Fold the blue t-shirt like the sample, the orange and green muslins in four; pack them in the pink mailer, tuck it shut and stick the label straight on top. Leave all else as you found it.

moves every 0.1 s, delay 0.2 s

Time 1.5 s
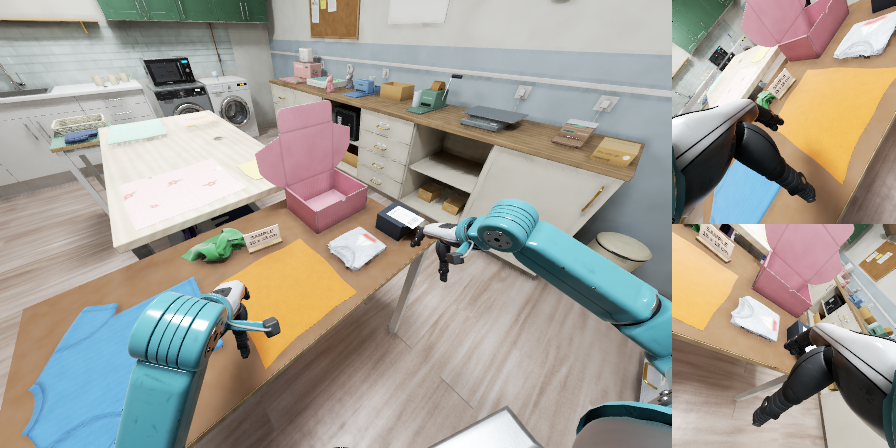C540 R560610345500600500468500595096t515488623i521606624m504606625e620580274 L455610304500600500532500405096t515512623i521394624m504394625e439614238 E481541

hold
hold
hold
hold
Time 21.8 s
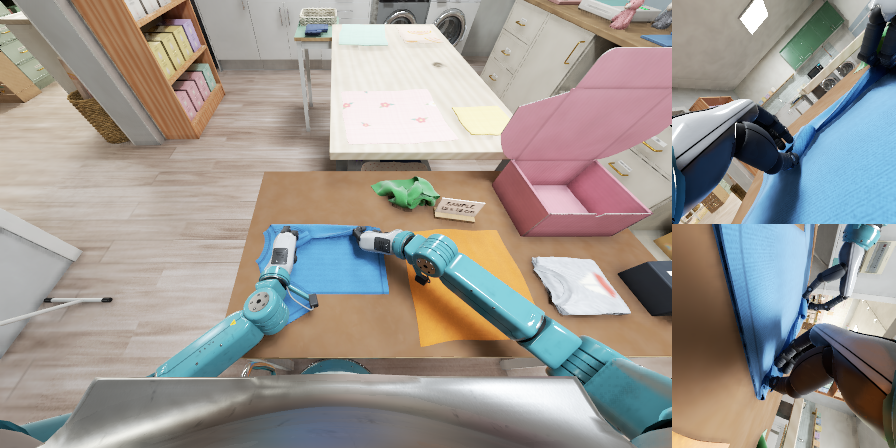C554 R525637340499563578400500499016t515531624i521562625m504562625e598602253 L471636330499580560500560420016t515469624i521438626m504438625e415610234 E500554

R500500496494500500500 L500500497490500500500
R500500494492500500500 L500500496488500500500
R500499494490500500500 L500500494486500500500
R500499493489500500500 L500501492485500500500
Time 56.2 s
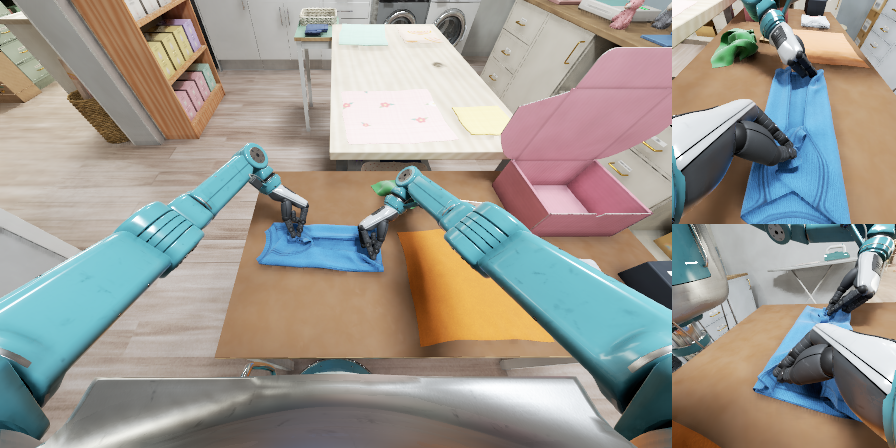C554 R525637321500566425400500500000t508545624i517546624m506545563e560578298 L472634338501575434411471466000t515460625i516447626m506455563e432577297 E500554

Rt508486501i498518503m500499506 Lt500508499i499490500m500499507
Rt507482501i497520502m500499506 Lt500513500i499487500m500501509
Rt506485501i497517501m500500506 Lt500514500i499486499m500501508
Ri499507499m500500503 Lt500509500i499491499m500502505
Rm500500502 Lt500503500i499497500m500500502
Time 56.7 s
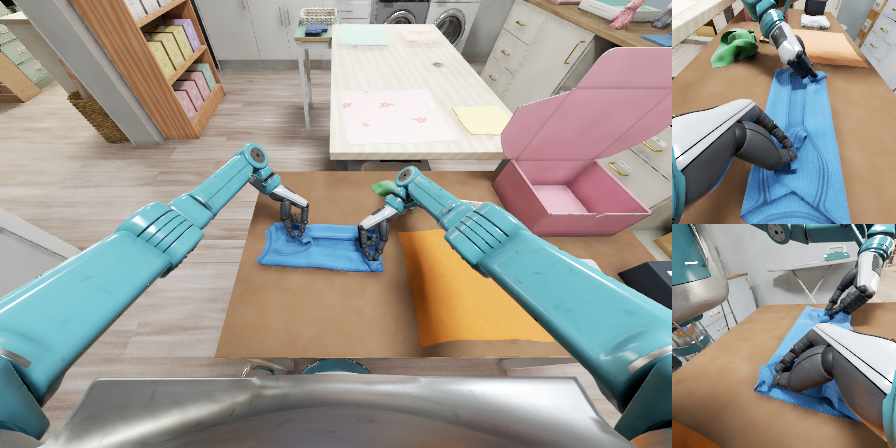C554 R525637321500566425400500500006t515532625i516562626m506544569e560578298 L472634338501575434411470466006t515468624i516438626m506456571e432577297 E500554

Rm500500502
Li500501500
Rm500500502
Rm500500502
hold
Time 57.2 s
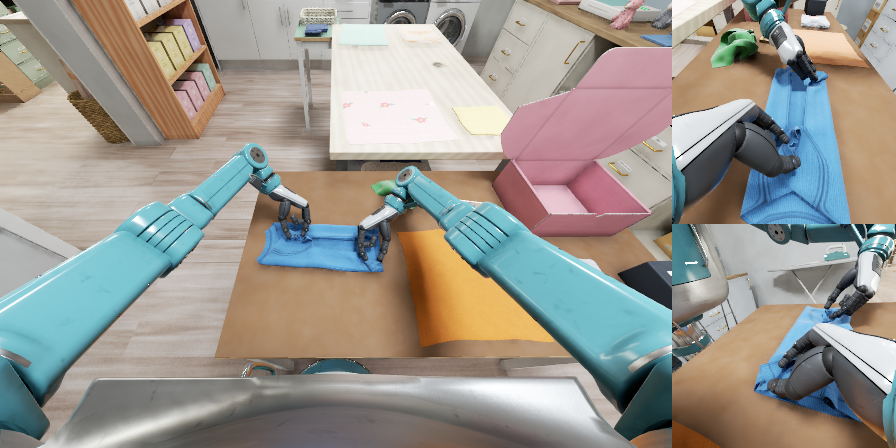C554 R525637321500566425400500500013t515527625i515566625m506544574e560578298 L472634338501575434411471466013t515473624i515434625m506456574e432577297 E500554

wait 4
R500498503502500500500 L500498502502499500500
R500495505505500500500 L500495504505499501500
R500491506509500500500 L499491505508500501500
R500488505513500500500 L499489504510500500500
R499485503516500500500 L498486502513501499500
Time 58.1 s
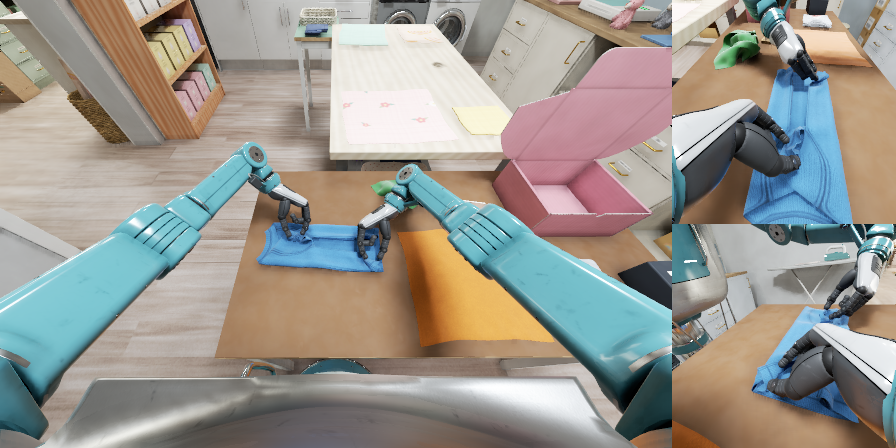C554 R525636323501570428400500499013t515527625i515566625m506544574e566581295 L472633339500578438411471464013t515473624i515434625m506456574e429579296 E500554

R497484499517500500500 L496485499515501499500
R494482497517500500500 L494485497516503499500
R490482496518500501500 L493485496516504498500
R487482495518500501500 L491486496516506497500
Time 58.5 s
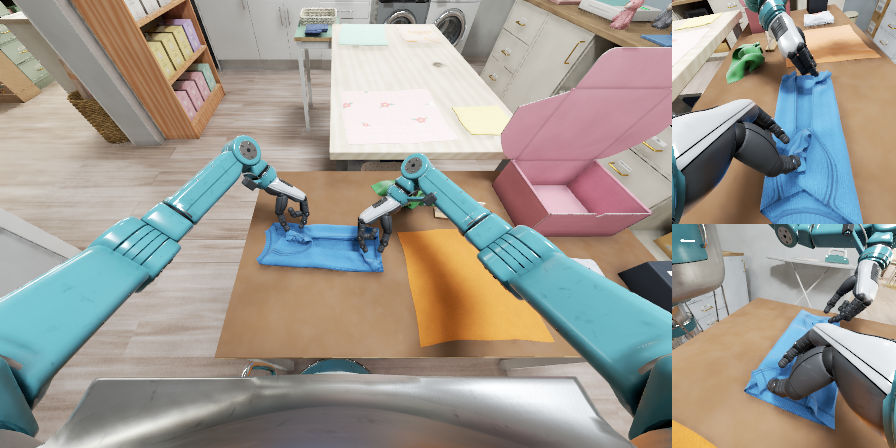C554 R525630324501585447400501499013t515527625i515566625m506544574e579586289 L471628340500589454411479460013t515473624i515434625m506456574e418582290 E500554

R485483493518500501500 L489486495515507497500
R484484493516500501500 L489487494514508498500
R484486493514500501500 L490490494513508498500
R487489493510500500500 L492493495510507499500
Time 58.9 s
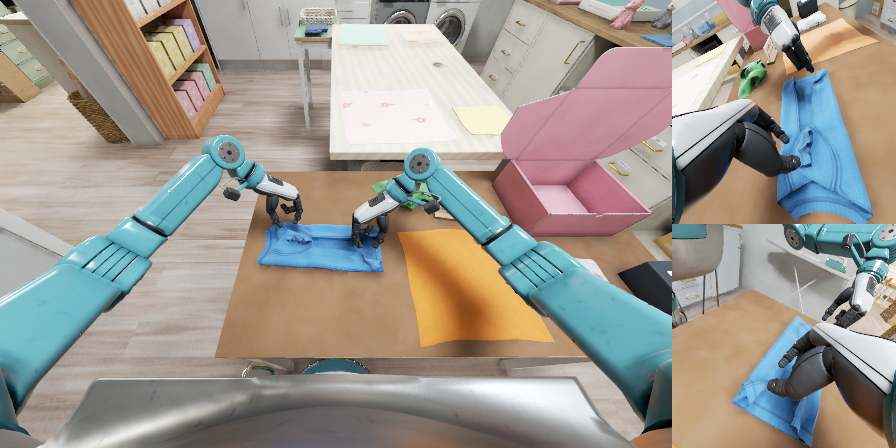C554 R519623323500596471400500499013t515527625i515566625m506544574e586589284 L467622339500597476407491465013t515473624i515434625m506456574e408584283 E500554

R490492495507500500500e504499499 L494495497507505499500
R495496497 L497497499
hold
L500500500
